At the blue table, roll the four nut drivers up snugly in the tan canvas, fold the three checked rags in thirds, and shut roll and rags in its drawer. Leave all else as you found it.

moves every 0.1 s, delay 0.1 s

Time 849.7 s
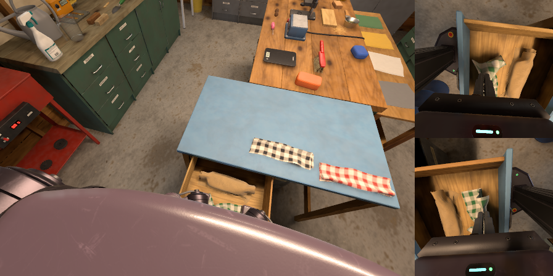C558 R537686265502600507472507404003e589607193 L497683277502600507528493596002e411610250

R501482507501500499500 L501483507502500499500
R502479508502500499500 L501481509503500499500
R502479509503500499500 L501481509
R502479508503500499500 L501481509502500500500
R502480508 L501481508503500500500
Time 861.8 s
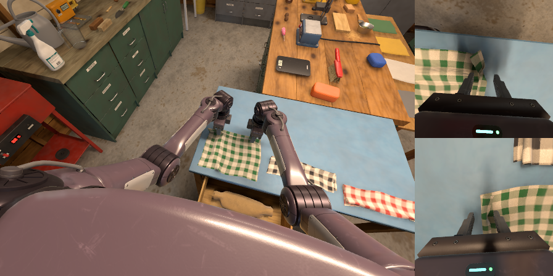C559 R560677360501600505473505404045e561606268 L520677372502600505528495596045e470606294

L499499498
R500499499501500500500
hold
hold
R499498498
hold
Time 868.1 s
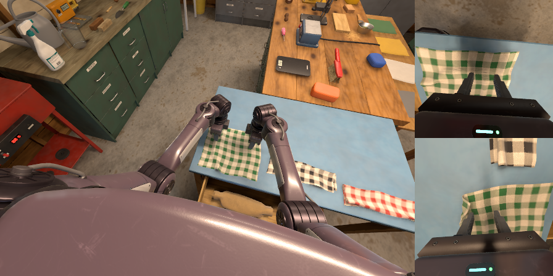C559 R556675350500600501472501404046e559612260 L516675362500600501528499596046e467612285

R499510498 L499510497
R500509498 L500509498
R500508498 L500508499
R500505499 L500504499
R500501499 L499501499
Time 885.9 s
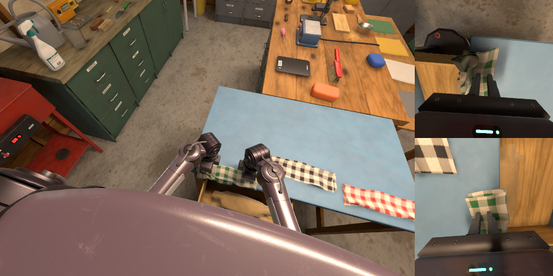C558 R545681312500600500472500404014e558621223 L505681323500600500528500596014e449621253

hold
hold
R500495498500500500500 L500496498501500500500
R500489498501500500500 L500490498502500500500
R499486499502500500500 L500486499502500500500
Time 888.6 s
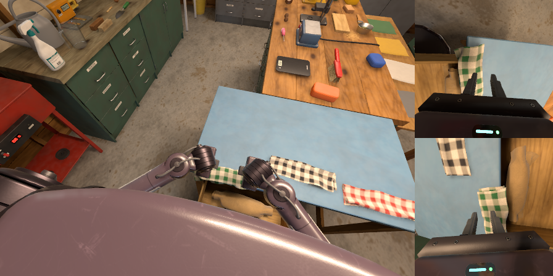C559 R545666310510594532474533409030e585616214 L505666321509594533526466590030e421615259

B461480499
L502497492 B458478499
B463481499
B475487499
B490495500
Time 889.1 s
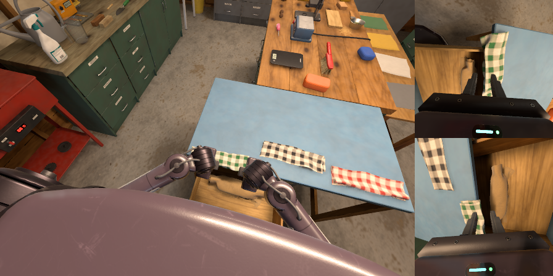C558 R544666311509594533474534410030e585616217 L505666322509594534527465590030e420615263

hold
hold
hold
hold
hold
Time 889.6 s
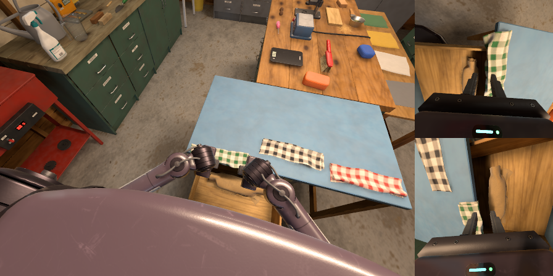C559 R545667310510594532474533409030e585616213 L505667321509594532526466590030e422615258

hold
hold
hold
hold
R495504502506500498504 L498504501506500498503
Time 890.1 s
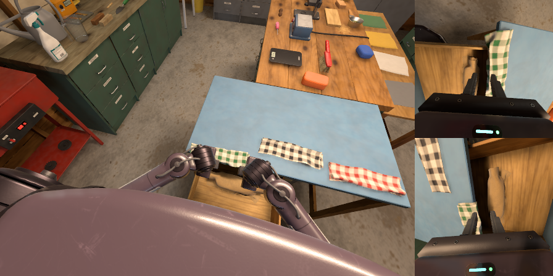C558 R545666310509594532474534410030e585616215 L505666322509594533526466590030e421616260

R491508503512500497507 L496508502512500496506
R494511503513500497500 L492510504513500496500
R494511503512500497500e530476542 L492511504512500496500e482472543
R494511502512500497503e515481542 L492511503512500497504e494480534
R493511500513500496500e504485545 L492511501513500497500e503485530
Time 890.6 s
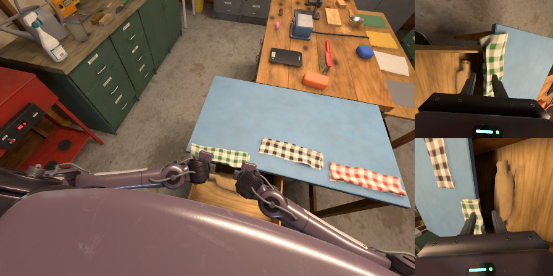C559 R541671313514586549476551417037e604605232 L503671324514586549524449582036e408603281

R493511500513500496504e493489547 L491510502513500496503e508492523
R493511501514500496500e483493546 L491511503514499496500
R493512502514500496503 L491511503515499495503
R494511502514500495500 L492510503515500495500
R493510502515500495503 L492510503514500496504
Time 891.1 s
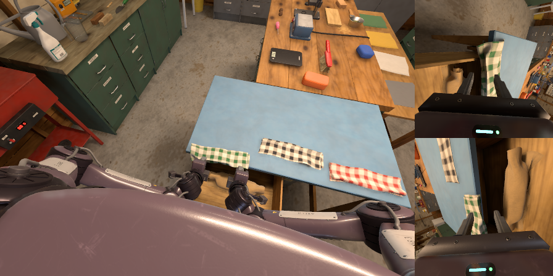C559 R538676314519571568480570432047e598600257 L499676326519571568520430568046e413600291

R492510503515500496500e463517505 L492509502514499496500
R493508502512500497500e472519492 L493508501512499497500
L497503500507500499500
R500500498502500500500 L500500499
hold
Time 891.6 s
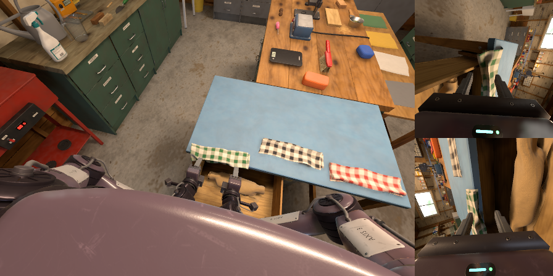C558 R535681316523551583486586451050e582607262 L495681328524551583514414549050e419606288

hold
hold
hold
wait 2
R501499498
L501499499
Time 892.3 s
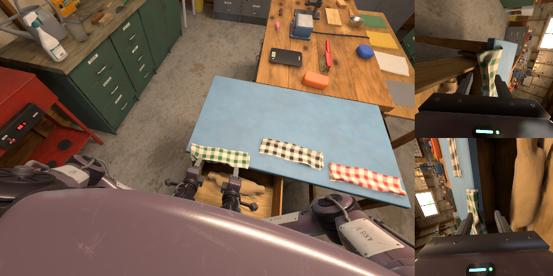C558 R535681316523550583486587452050e582607261 L495681328524550583514413548050e419606288

hold
hold
L500499499500500500509
hold
hold
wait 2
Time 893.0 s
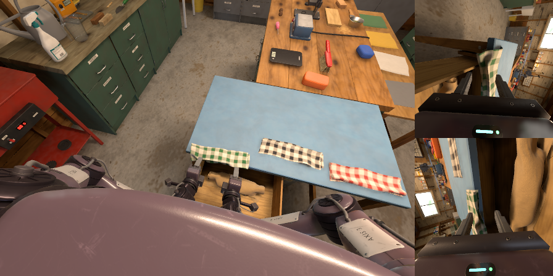C559 R535681316523550583486587452050e582607261 L495681328524550583514414548059e419606288

hold
L500500499500500500509
R501499500 L502501500
R501500501 L503501501
R501500502e503501496 L504502501
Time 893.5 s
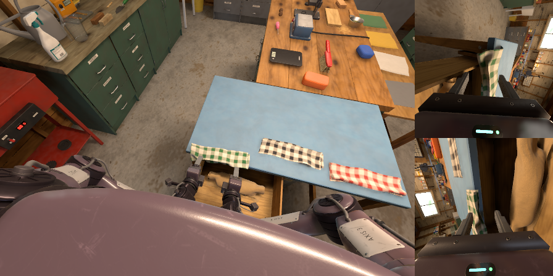C558 R535681317523550583486587452050e582607261 L495682328524550583514414548068e419606288

R501500502500500500503e503502495 L505502502500500500510
R501500502e502501496 L505502502
R500499499e500500501 L500501498
R501499498 L500501497
hold
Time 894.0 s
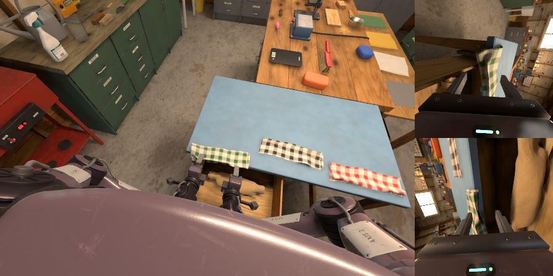C558 R535682317523550583486587452053e583607261 L496682329523550583514414548078e420606288

hold
hold
hold
hold
R500500500 L504501497
R500500501e501501496 L506500497
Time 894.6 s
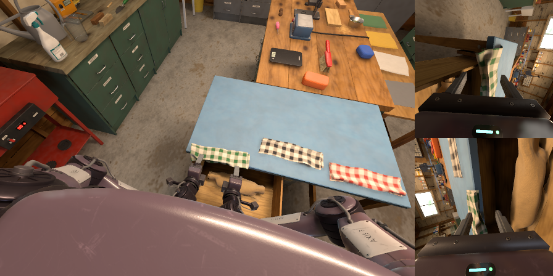C558 R535681317523550583486587452053e583607261 L496682329523550583514413548078e420606288

R501499501e501502495 L508500497500501499500
R502499501500501500500e501502496 L508500498
R502500501e501502496 L506499498
R501500501e502501496 L505499499
R501499501e502501497 L503501501
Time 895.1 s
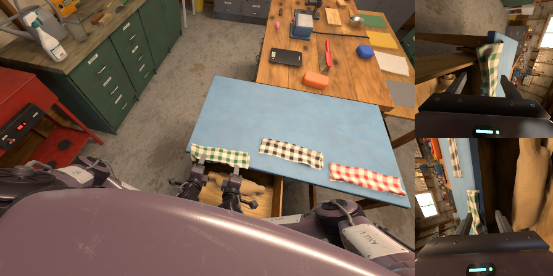C559 R535682318524550583486586452053e583608258 L499682328524550583514413548078e422607287

R500499502e502501497 L502503502
R500500502e501501497 L501503503
R501500501e501501497 L501502504
R501500501e502501497 L501503503
R501499501e502501497 L501503503
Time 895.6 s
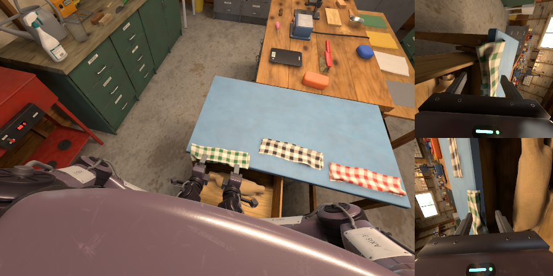C559 R536682320524550583486586452053e584609256 L500683330524550583514413548078e423608288

R501499502 L501502503
R501499502 L502501504
R502499503 L502501504
R501499503 L502500504
R501499503 L502500504
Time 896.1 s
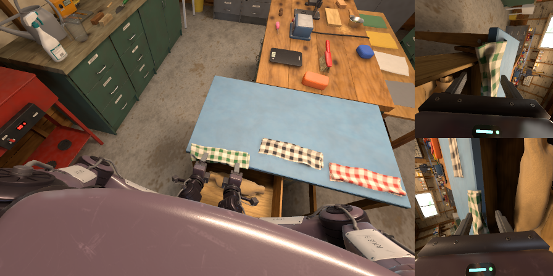C558 R536682321524550583486586452053e584609256 L501685333524550583514413548078e424608288

R501499503 L502500504
R502499503 L501499504
R502499503 L501499505
R501499503 L502499505
R501499503 L502499504
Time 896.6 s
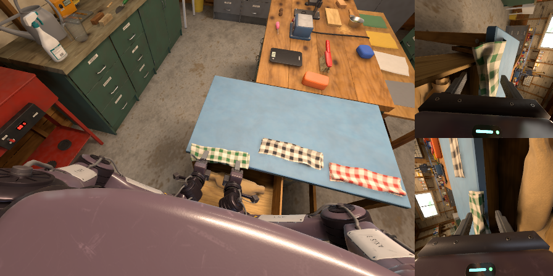C559 R537682324524550583486586452053e585608256 L502685336524550583514413548078e424607289

R501499503 L502499504
R501499503 L501499505
R501499503 L502499504
R501499503 L502499504
R501499503 L502499504
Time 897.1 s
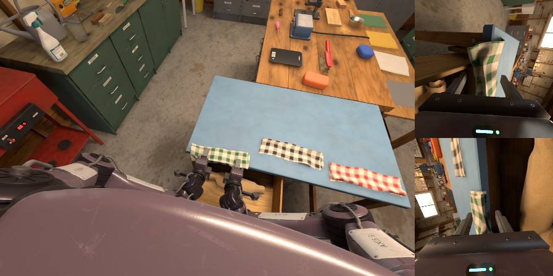C559 R538682326524550583486586452053e586608256 L503685339524550583514413548078e424607290

R501499503 L501499504
R502499503 L501499504
R502499503 L501499504
R501499503 L502499505
R501499503 L502499505
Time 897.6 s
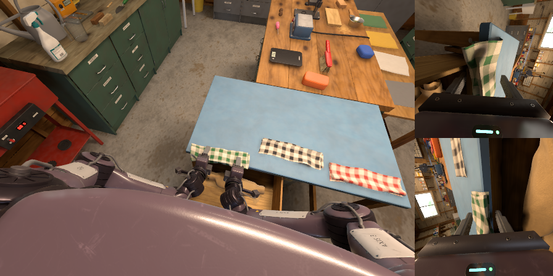C559 R538682328524550583486586452053e586607257 L503685341524550583514413548078e425607291

R501499503 L502499504
R501499502 L502499503
hold
hold
L500499499
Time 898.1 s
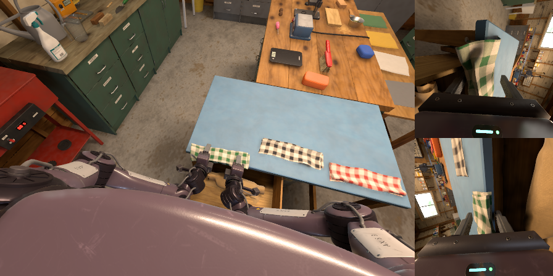C559 R539681330524550583486586452053e586607257 L504685344524550583514413548078e425607291

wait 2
R501500500501500500494 L499499499500500500491
R501500500501499500488 L499497499501500500482
L498496496
R500499498500500500488 L498495492500500500474
R500498499 L498495491
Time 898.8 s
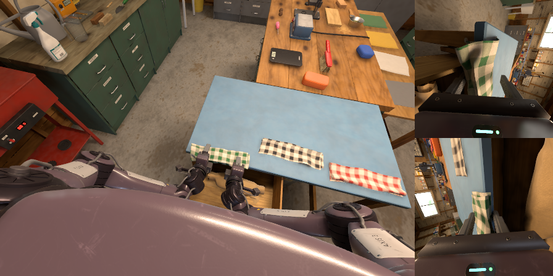C559 R539682330523550583486586452036e587607257 L504684343524549583513413548070e425606291

R500497500501500500494 L498496493500500500480
R500498499 L499497495
R500497499501500500493 L499494497501499500491e501498504
L499494496e501498503
R500496499502500500494 L499491497501500500490
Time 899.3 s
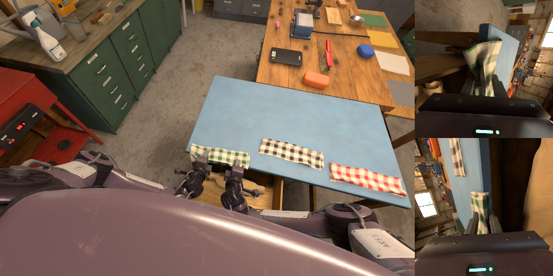C559 R538682328523551583486586451024e586607255 L503684340524551583514414549037e424606290

L499490495501500500490
R500495499502500499493 L499488496502499499490
L499487495503499499490
R501496499501500500493 L499487494503499500490
R500496499501500500493 L499487494
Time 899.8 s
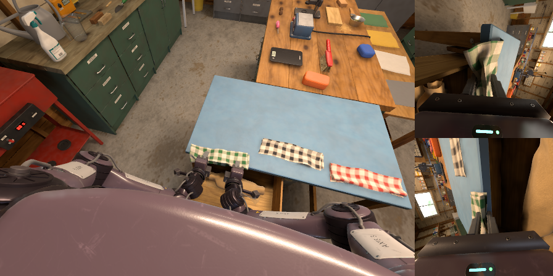C559 R538682326523551583486586451008e586607255 L502684338525551582514414549032e423606289

R501497500 L499487494502499500490
R500501499 L499499496500500501490
R500501499 L500501499501500501490
L500500499501500501494
R500500498 L500499497500500500495
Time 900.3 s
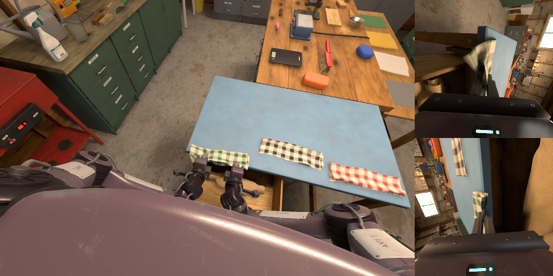C558 R538681328523550583486587452004e586608257 L502681338524550584514413548011e423606291

hold
hold
hold
hold
hold
R500495497497500501500 L500495498497500501500
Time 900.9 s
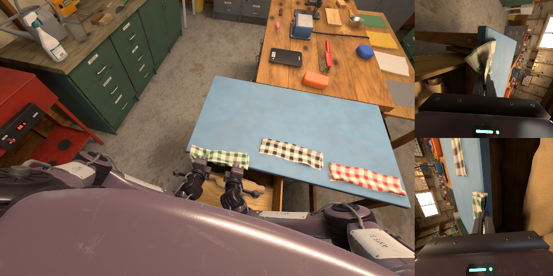C558 R538681328523550584486587452004e586608256 L502681338524549584513413547004e423606291

R500490495494500501500 L500490497494500502500
R500487496493500502500 L500488497493500502500
R500487496493500502500e515491502 L500488496493500502500
R501487493494500502500 L500487494493500502500
R502487491494500502500 L502487492493500502500
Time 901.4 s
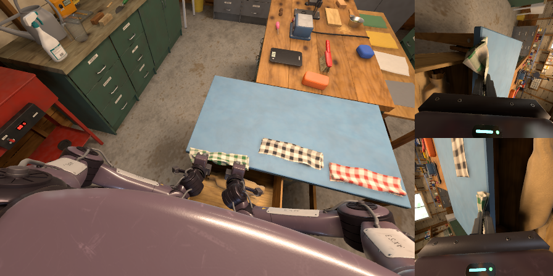C559 R538676326522559577484580443004e592604257 L502676336522559577516420557004e418602292

R503488489493500502500 L503488489493500502500
R504489486494500502500 L504489487494500502500
R504490485494500502500 L505490486494500502500
R505491485494500501500 L505490485494500502500
R506492484494500501500 L506492484494500501500
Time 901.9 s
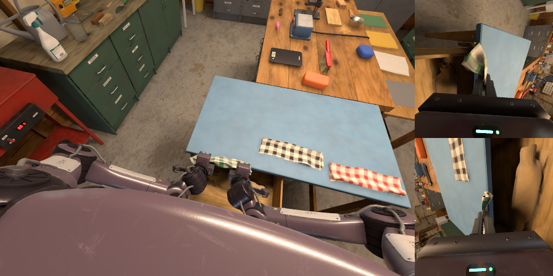C559 R540670319519569569481572433004e601601253 L504670330519570569519428567004e415600293

R507494484494500502500 L508494483494500501500e502500501
R510496483495501502500 L509496483495500501500e507502503
R511498482497501501500 L511497483496500501500
R512500483498500500500 L512500482497500501500
R512501484498500500500 L512501483498500501500
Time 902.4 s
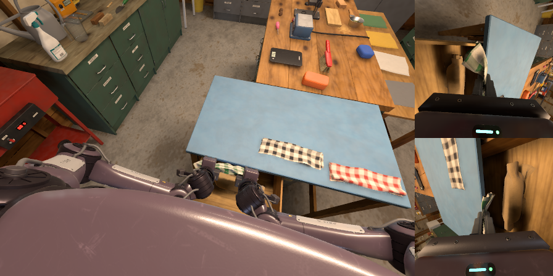C558 R545668310518576563479565427004e608598245 L509668321518576562521435574004e417601294

R512502484497500501500 L512502484498500501500
R512502484 L512502484498500501500
R512503484498500500500 L512502484497500501500
R511504484497500501500 L512503484
R510506484497500501500 L511506484498500500500
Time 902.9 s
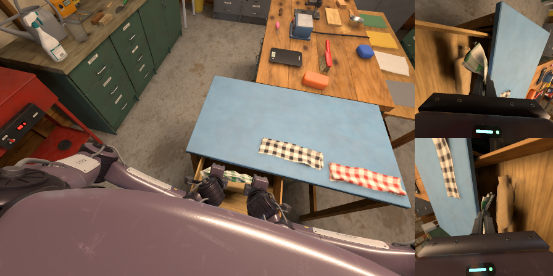C558 R552670302517579559478561424004e614594237 L515669313517579558522439576004e426604296

R510509485498500500500 L510509485497500501500
R508512487498500501500 L507513486497500501500
R506515488498500501500 L506514488498500500500
R503516490498500500500 L503516490498500500500
R501518493498500500500 L501517492498500500500
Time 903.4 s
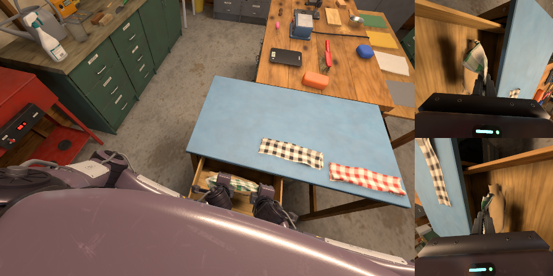C558 R557676295516582555477558421004e617592230 L520676306516582555522443579004e432608293

R500518494498500500500 L500518494498500500500
R500518494498500500500 L500518495498500501500
R499518495498500501500 L500519494498500501500
R500518495 L500519494
R500519494499500500500 L500518494498500500500
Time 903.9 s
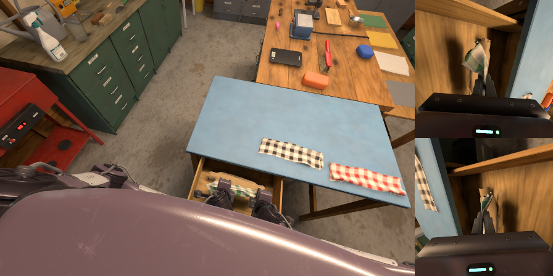C558 R557687293515584552477554419004e615595228 L521687303514584552523446581004e433613285

R500517494498500500500 L500516495
R499510497 L499510496
hold
hold
hold
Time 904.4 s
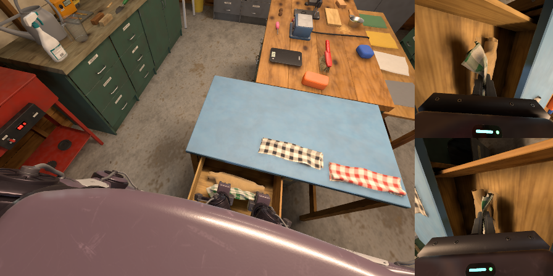C558 R557693291515585551477553418004e613597228 L521693301514585551523447582004e433615281

hold
hold
R499499500 L499499500
hold
L499499500
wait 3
R498504496e499500503 L498504496499500500500
R497509494499500501500 L497509494498500500500
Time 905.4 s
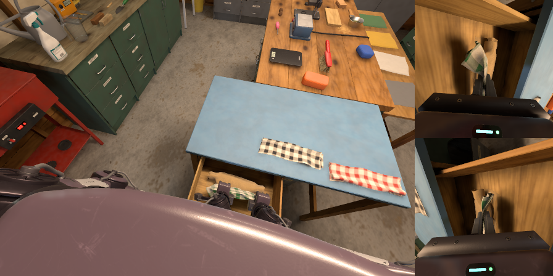C558 R557693291515585551477553418004e613597228 L521693302514585551523447582004e433615281

R497510493498500501500 L497511493498501501500
R497510492498500500500 L497510492
R496510493498500500500 L497510493498500500500
R497510493498500501500 L497510493
R498509493498500501500 L497510493498500501500
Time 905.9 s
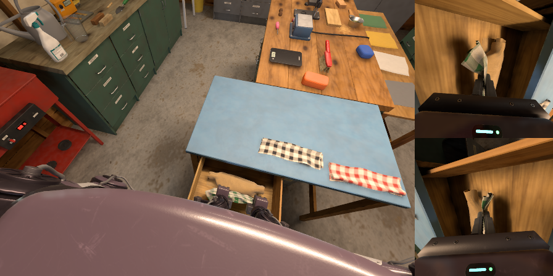C558 R556699288514587548476550417004e611599228 L520699298514587548524450583004e433616277

R497509493498500501500 L497510493498500501500
R497510493498500501500 L497510492498500501500
R497509493497500501500 L497509492497500501500
R497508492495499501500 L498508493495500501500
R497508492494500501500 L498508493494500501500
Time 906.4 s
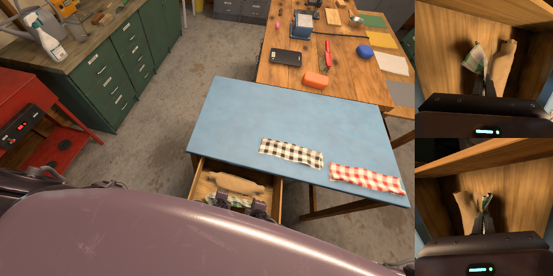C558 R555705284512589544475546415004e610601227 L519705295512589544525455585004e433617274

R498508492494500501500 L497508492494500501500
R497507492494500502500 L497507492494500501500
R497507492494500502500 L497507492494500502500
R497508492494500501500 L497508492494500502500
R498507492494500501500 L497508492494500501500
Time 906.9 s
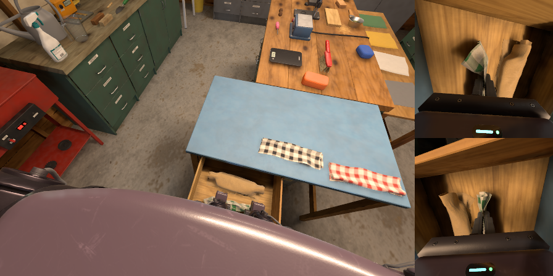C558 R554709280509594534474535410004e609602225 L518709291509594533526466590004e433618268

R498506493495500502500 L497507492495500501500
R498504495497500501500 L498503495497500501500
hold
hold
hold
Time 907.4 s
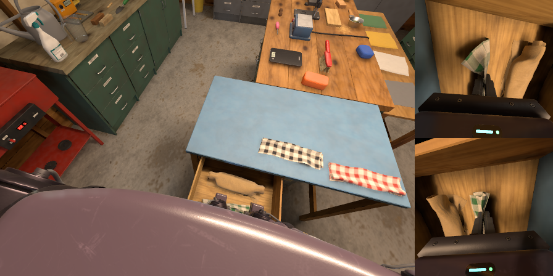C558 R553712277507596527474528408004e608603224 L517712288507596526527473592004e433619265

hold
R498502498498500501500 L499502498498500501500
R498504496496500501500 L498505496496500501500
R498505494495500501500 L498505495495500501500
R498505494495500502500 L498505494495500501500
R498505495495500502500 L498505495495500501500
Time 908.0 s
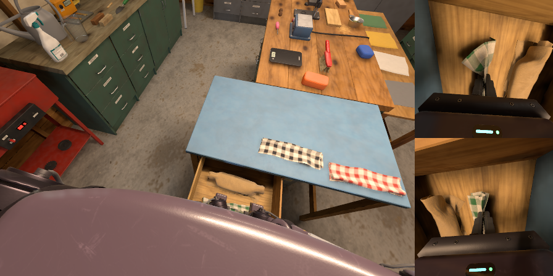C558 R553714277506597523473524407004e607604224 L517714287506597522527477593004e434619263

R498504496495500501500 L498505496495500501500
R498504497496500501500 L498505496496500501500
R499505497496500501500 L498504497497500501500
R499505497496500500500 L499504497497500501500
R499504497497500500500 L499504497496500501500
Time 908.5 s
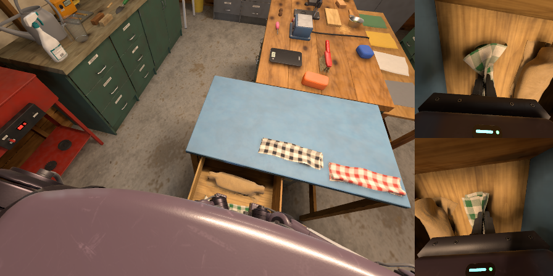C558 R552717274503599513473513405004e604605224 L516717285504599513528486595004e436620259

R499502498 L499503498
hold
R499500499
hold
hold
hold
